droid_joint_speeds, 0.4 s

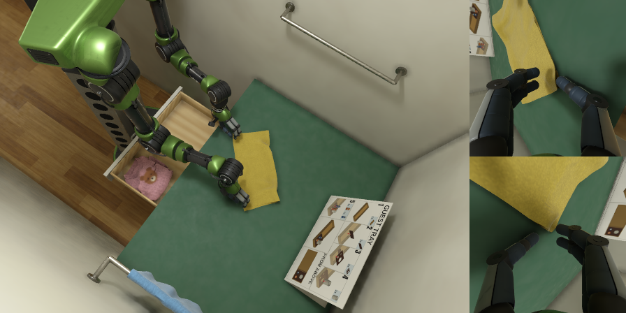R joints 18 6 103 -7 -111 4, 541 -410 833, 53 -35 -77, 73 -26 63, 26, tips 0 -22 145, 12 21 147, -12 21 146. L joints -40 1 107 6 -99 11, 462 -111 835, 59 -46 -67, -62 27 -73, 26, tips 0 22 145, 12 -21 147, -12 -21 147. Torso joints 598. Base. Camera 443 -700 2170, 3 34 -94, 98 15 9

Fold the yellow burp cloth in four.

[0.01, 0.00, 0.01, 0.00, -0.01, -0.01, 0.79, 0.000, 0.000, 0.000, 0.000, 0.000, 0.000, 0.000, 0.000, 0.000, -0.01, 0.00, 0.01, 0.00, -0.01, 0.01, 0.79, 0.000, 0.000, 0.000, 0.000, 0.000, 0.000, 0.000, 0.000, 0.000, 0.000, 0.000, 0.000, 0.000]
